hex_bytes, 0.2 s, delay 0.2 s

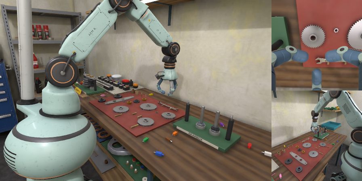R 187 302 887, 1 100 -1, -13 1 99, 33, tips 0 -24 132, 21 12 133, -21 12 133. Base. Camera 1246, 0 30 95, 100 -1 0

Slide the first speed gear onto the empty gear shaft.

9269BF929800800800C53800800800800800800800800800800800800
